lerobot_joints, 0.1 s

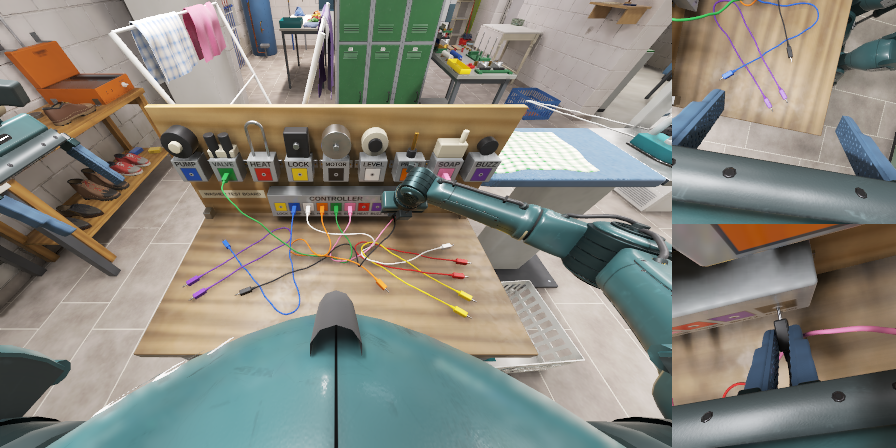R joints 62 36 -78 88 44 -68 56, 584 -176 85, 47 0 -88, 0 -100 0, 12. L joints 40 79 -16 98 111 -106 -68, 379 402 326, 1 -43 -90, -100 -1 -1, 110. Torso joints 451. Base. Head 0 49. Camera 107 0 576, 66 0 -75, 0 -100 0
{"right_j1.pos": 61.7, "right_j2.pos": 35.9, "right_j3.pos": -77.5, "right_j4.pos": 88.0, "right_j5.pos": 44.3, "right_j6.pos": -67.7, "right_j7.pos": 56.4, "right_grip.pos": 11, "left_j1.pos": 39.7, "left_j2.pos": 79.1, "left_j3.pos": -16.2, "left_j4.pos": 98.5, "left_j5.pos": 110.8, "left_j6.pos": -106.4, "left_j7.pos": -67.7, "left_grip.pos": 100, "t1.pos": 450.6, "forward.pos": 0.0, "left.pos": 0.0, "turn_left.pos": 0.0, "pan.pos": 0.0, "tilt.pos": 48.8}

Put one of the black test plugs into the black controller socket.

{"right_j1.pos": 61.9, "right_j2.pos": 35.2, "right_j3.pos": -77.4, "right_j4.pos": 86.5, "right_j5.pos": 44.6, "right_j6.pos": -67.3, "right_j7.pos": 55.5, "right_grip.pos": 0, "left_j1.pos": 39.9, "left_j2.pos": 78.9, "left_j3.pos": -16.3, "left_j4.pos": 98.4, "left_j5.pos": 110.6, "left_j6.pos": -106.6, "left_j7.pos": -67.7, "left_grip.pos": 100, "t1.pos": 450.6, "forward.pos": 0.0, "left.pos": 0.0, "turn_left.pos": 0.0, "pan.pos": 0.0, "tilt.pos": 48.7}
